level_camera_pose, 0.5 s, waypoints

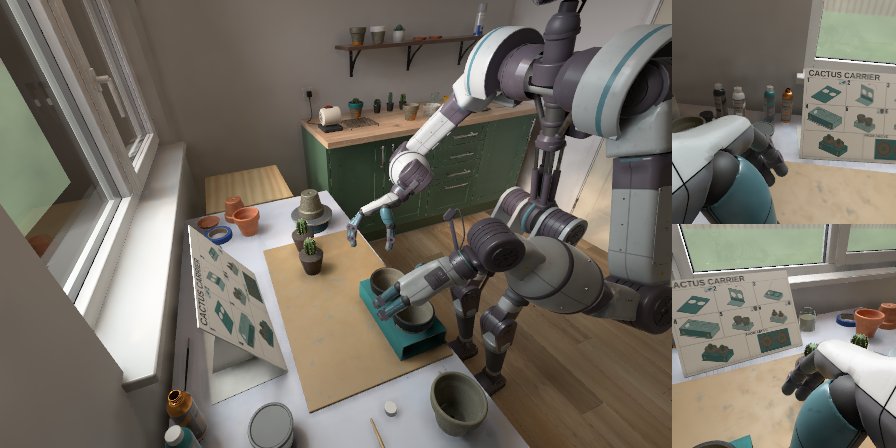R 83 590 786, -13 85 -52, -97 0 25, 91, tips 22 3 153, 29 112 154, 6 117 154. L 110 548 519, -36 82 43, 76 0 65, 67, tips 22 -14 153, 29 -103 154, 6 -100 154. Base. Camera 760, -3 55 84, 100 5 0
R521648447487585448403500525091t500500500i500500500m500500500 L528637380464582543576500565067t500500500i500500500m500500500 B500500500

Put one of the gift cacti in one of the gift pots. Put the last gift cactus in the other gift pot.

R502645467477584450409500541065t500512500i501486500m500485500 L509639404469582548583500555061t500497500i500504500m500503500
